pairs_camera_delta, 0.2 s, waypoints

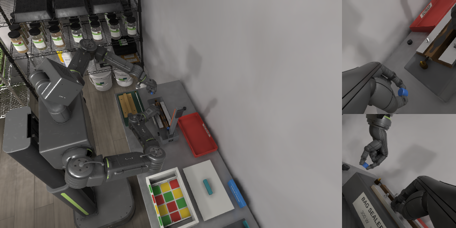R -100 -16 1315, 32 13 94, 55 -83 -7, 0, tips 11 43 101, 19 43 106, 4 47 106, -11 39 103, -23 40 92. L -128 -145 1410, -7 60 80, -99 7 -14, 3, tips 12 -28 104, 19 -48 105, 5 -38 52, -9 -36 47, -18 -35 43. Base. Camera 1978, 7 -59 -80

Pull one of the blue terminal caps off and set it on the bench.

R: position x=+1 y=+5 z=+8 rotation rx=-0.8 ry=-0.6 rz=+0.4 thumb thumb_x=+2 thumb_y=+0 thumb_z=+0 index index_x=-1 index_y=-4 index_z=-2 middle middle_x=+0 middle_y=-4 middle_z=+0 ring ring_x=+1 ring_y=-2 ring_z=+0 little little_x=+1 little_y=+0 little_z=+0 | L: position x=-6 y=+32 z=+53 rotation rx=+0.4 ry=-1.6 rz=-1.7 grip=-3 thumb thumb_x=+5 thumb_y=-14 thumb_z=-5 index index_x=-2 index_y=+17 index_z=-7 middle middle_x=+0 middle_y=+0 middle_z=+0 ring ring_x=+0 ring_y=+0 ring_z=+0 little little_x=+1 little_y=+1 little_z=+1 | base forward=+0 left=+0 turn_left=+0.1
